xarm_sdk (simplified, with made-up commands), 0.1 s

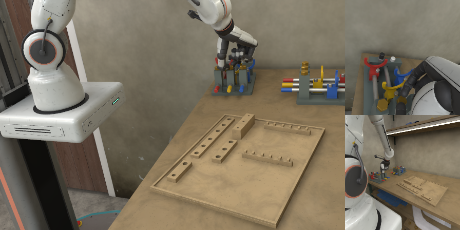R 503 409 96, -18 10 -98, 51 86 -1, 4, tips 25 47 154, 26 83 157, 9 62 93, -14 58 83, -30 58 75. Base. Camera 798 -847 541, -36 83 -42, 93 34 -13
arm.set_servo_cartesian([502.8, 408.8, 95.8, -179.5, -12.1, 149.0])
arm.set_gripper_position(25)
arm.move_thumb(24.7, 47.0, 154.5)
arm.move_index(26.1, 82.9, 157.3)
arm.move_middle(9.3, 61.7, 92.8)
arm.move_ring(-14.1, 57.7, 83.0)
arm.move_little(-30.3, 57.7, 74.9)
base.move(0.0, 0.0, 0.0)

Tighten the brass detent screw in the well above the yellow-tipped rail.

arm.set_servo_cartesian([500.8, 408.4, 94.6, -180.1, -11.3, 128.6])
arm.set_gripper_position(0)
arm.move_thumb(27.1, 71.6, 142.2)
arm.move_index(30.4, 59.1, 142.1)
arm.move_middle(9.3, 62.7, 90.1)
arm.move_ring(-14.1, 58.7, 80.2)
arm.move_little(-30.2, 58.4, 73.0)
base.move(0.1, 0.1, 0.0)
